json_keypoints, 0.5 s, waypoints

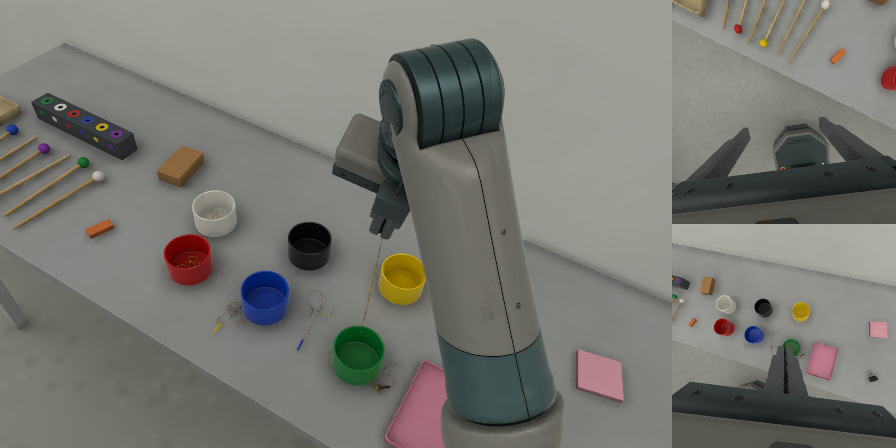R 456 -616 1185, 37 -2 -93, -42 -90 -15, 3. L 644 80 1038, 0 0 -100, 0 -100 0, 128. Camera 54 -502 1630, 67 -10 -74, -7 -100 7
{"right": {"points": [411.2, -613.5, 1295.9, 460.7, -605.8, 1186.3, 451.2, -626.2, 1182.9]}, "left": {"points": [643.9, 79.4, 1157.9, 643.6, 5.7, 1037.8, 643.6, 153.7, 1038.1]}}

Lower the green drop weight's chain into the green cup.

{"right": {"points": [416.2, -611.9, 1246.1, 461.6, -606.0, 1134.8, 453.2, -623.9, 1132.2]}, "left": {"points": [643.8, 79.6, 1157.9, 643.6, 5.7, 1037.8, 643.6, 153.7, 1038.0]}}
